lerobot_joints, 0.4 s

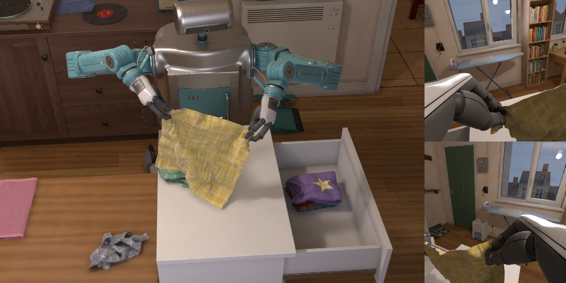R joints 132 41 -87 81 107 -58 54, 596 -111 542, 6 65 -76, 99 7 14, 0, tips 13 42 126, 21 49 125, 4 52 126. L joints 113 42 -71 94 78 -69 73, 612 128 451, 15 -55 -82, -99 -13 -9, 0, tips 14 -39 125, 22 -48 125, 4 -49 125. Torso joints 241. Base. Camera 1986 -30 1600, -76 2 -65, 5 100 -2
{"right_j1.pos": 132.4, "right_j2.pos": 40.6, "right_j3.pos": -86.6, "right_j4.pos": 81.0, "right_j5.pos": 106.5, "right_j6.pos": -58.3, "right_j7.pos": 53.8, "right_grip.pos": 0, "right_thumb_x.pos": 13.0, "right_thumb_y.pos": 42.1, "right_thumb_z.pos": 125.7, "right_index_x.pos": 21.3, "right_index_y.pos": 48.6, "right_index_z.pos": 125.1, "right_middle_x.pos": 3.8, "right_middle_y.pos": 52.2, "right_middle_z.pos": 125.7, "left_j1.pos": 113.5, "left_j2.pos": 42.3, "left_j3.pos": -70.9, "left_j4.pos": 94.0, "left_j5.pos": 77.8, "left_j6.pos": -69.0, "left_j7.pos": 72.9, "left_grip.pos": 0, "left_thumb_x.pos": 14.0, "left_thumb_y.pos": -38.9, "left_thumb_z.pos": 125.3, "left_index_x.pos": 22.2, "left_index_y.pos": -48.2, "left_index_z.pos": 124.9, "left_middle_x.pos": 4.3, "left_middle_y.pos": -48.9, "left_middle_z.pos": 125.0, "t1.pos": 240.9, "forward.pos": 0.0, "left.pos": 0.0, "turn_left.pos": 0.0}

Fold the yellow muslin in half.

{"right_j1.pos": 136.6, "right_j2.pos": 40.3, "right_j3.pos": -93.2, "right_j4.pos": 86.1, "right_j5.pos": 97.6, "right_j6.pos": -57.0, "right_j7.pos": 66.2, "right_grip.pos": 0, "right_thumb_x.pos": 16.1, "right_thumb_y.pos": 53.3, "right_thumb_z.pos": 122.6, "right_index_x.pos": 20.4, "right_index_y.pos": 42.6, "right_index_z.pos": 123.0, "right_middle_x.pos": 4.1, "right_middle_y.pos": 48.7, "right_middle_z.pos": 124.3, "left_j1.pos": 120.7, "left_j2.pos": 39.0, "left_j3.pos": -70.6, "left_j4.pos": 87.9, "left_j5.pos": 78.5, "left_j6.pos": -76.8, "left_j7.pos": 64.0, "left_grip.pos": 0, "left_thumb_x.pos": 16.0, "left_thumb_y.pos": -55.6, "left_thumb_z.pos": 119.6, "left_index_x.pos": 20.3, "left_index_y.pos": -39.5, "left_index_z.pos": 121.0, "left_middle_x.pos": 4.0, "left_middle_y.pos": -46.6, "left_middle_z.pos": 123.4, "t1.pos": 241.3, "forward.pos": 0.0, "left.pos": 0.0, "turn_left.pos": 0.0}
